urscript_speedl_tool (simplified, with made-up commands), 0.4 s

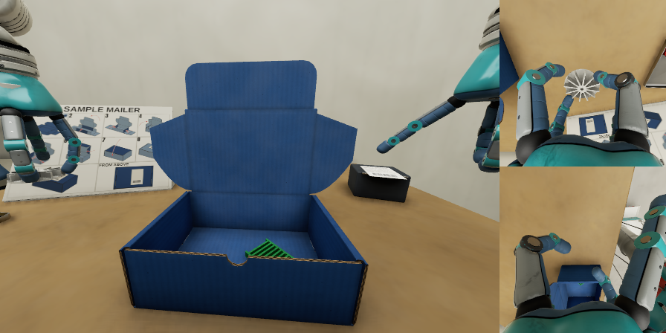R 273 48 187, 0 100 -1, -76 -1 -65, 46, tips 0 -30 111, 97 0 108, 0 29 111, -97 0 108. L -324 64 244, -1 100 0, -72 -1 -70, 48, tips 0 30 124, 42 0 123, 0 -31 127, -86 0 116. Base. Head 0 14. Camera 205, 0 25 97, 100 0 0

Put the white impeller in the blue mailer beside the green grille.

right: speedl(in_tool([0.000, 0.000, 0.000, 0.00, 0.00, 0.00]), a=5)
right: rq_move(162)
right: set_thumb([0.000, 0.000, 0.000])
right: set_index([0.000, 0.000, 0.000])
right: set_middle([0.000, 0.000, 0.000])
right: set_ring([0.000, 0.000, 0.000])
left: speedl(in_tool([0.180, -0.146, -0.003, 0.01, -0.01, 0.05]), a=5)
left: rq_move(187)
left: set_thumb([0.000, 0.000, 0.000])
left: set_index([0.000, 0.000, 0.000])
left: set_middle([0.000, 0.000, 0.000])
left: set_ring([0.000, 0.000, 0.000])
set_base([0.000, 0.000, 0.000])
set_head([0.00, 0.00])
